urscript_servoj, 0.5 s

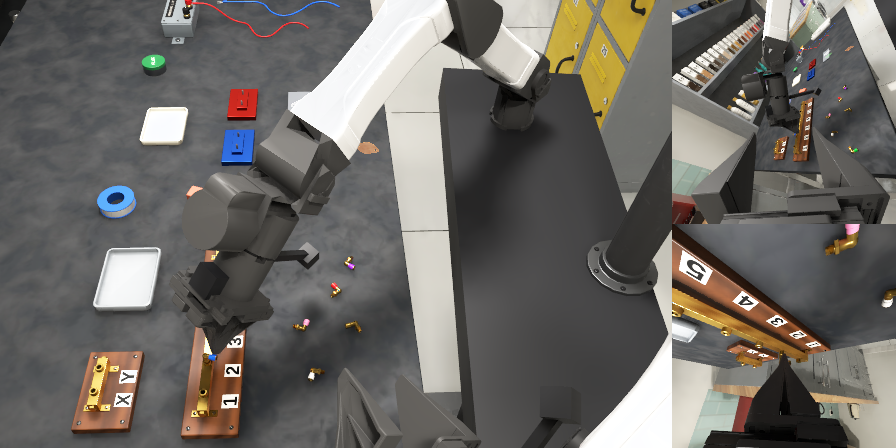R joints 49 50 69 19 92 0, 455 147 51, 46 49 -74, -74 67 -2, 0. L joints -43 -5 141 66 13 24, 276 268 215, 60 -77 -21, -66 -33 -68, 75. Camera 304 514 696, 3 -66 -75, -100 -6 1
servoj([0.8547, 0.8758, 1.2031, 0.3289, 1.5994, 0.0059]) # right
rq_move(255) # right
servoj([-0.7479, -0.0908, 2.4654, 1.1464, 0.2243, 0.4155]) # left
rq_move(0) # left

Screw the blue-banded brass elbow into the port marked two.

servoj([0.8554, 0.8942, 1.1657, 0.3628, 1.5997, 0.0050]) # right
